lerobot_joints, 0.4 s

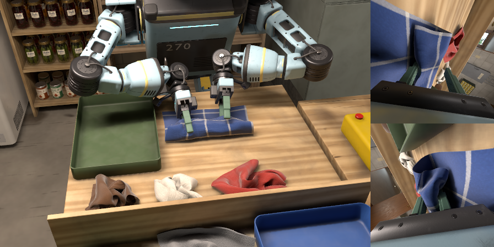R joints 112 26 -110 133 10 -97 21, 481 -65 32, 87 9 -48, -48 1 -87, 25. L joints 106 27 -99 137 14 -101 13, 458 57 50, 83 -11 -55, 55 0 83, 63. Torso joints 369. Base. Camera 1441 -201 832, -78 10 -62, 14 99 -1
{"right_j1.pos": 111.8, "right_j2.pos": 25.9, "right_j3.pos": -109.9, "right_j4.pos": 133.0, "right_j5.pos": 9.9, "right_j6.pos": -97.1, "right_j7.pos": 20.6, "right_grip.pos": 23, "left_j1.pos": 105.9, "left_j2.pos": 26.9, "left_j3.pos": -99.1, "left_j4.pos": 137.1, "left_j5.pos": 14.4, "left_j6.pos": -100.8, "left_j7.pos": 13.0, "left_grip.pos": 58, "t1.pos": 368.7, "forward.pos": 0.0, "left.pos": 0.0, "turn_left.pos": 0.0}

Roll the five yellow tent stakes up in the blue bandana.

{"right_j1.pos": 111.9, "right_j2.pos": 25.9, "right_j3.pos": -109.9, "right_j4.pos": 133.0, "right_j5.pos": 9.9, "right_j6.pos": -97.0, "right_j7.pos": 20.4, "right_grip.pos": 15, "left_j1.pos": 107.7, "left_j2.pos": 27.6, "left_j3.pos": -86.9, "left_j4.pos": 136.7, "left_j5.pos": 38.3, "left_j6.pos": -100.4, "left_j7.pos": 9.9, "left_grip.pos": 77, "t1.pos": 368.7, "forward.pos": -0.1, "left.pos": 0.0, "turn_left.pos": 0.0}
